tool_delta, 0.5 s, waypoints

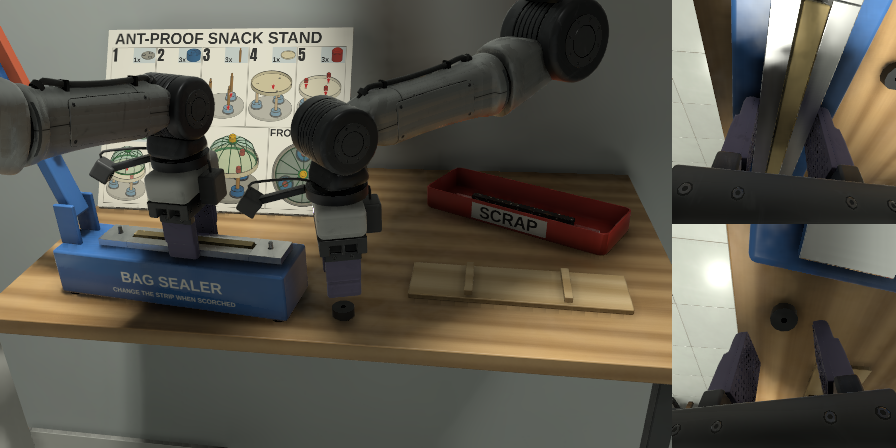R -13 424 703, 0 100 0, -10 0 99, 48. L -199 405 770, 0 100 0, 28 0 96, 41. Base. Camera 488, -2 45 89, 100 5 0

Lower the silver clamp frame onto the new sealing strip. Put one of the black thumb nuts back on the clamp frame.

R500500500 L500500500500500500513
